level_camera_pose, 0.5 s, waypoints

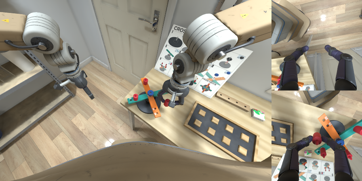R 147 433 212, 1 100 0, -90 1 43, 20, tips 0 -18 146, 0 18 146. L -242 455 275, 0 100 0, -69 0 73, 46, tips 0 31 146, 0 -31 147. Base. Camera 586, 0 84 54, 100 0 0
R537608303501600500410501543020t500500500i500500500 L440614319500600500431500573046t500500500i500500500 B500500500

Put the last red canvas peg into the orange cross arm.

R524611302500600500403500524005t500516493i500476490 L439614319500600500431500573047i500499500
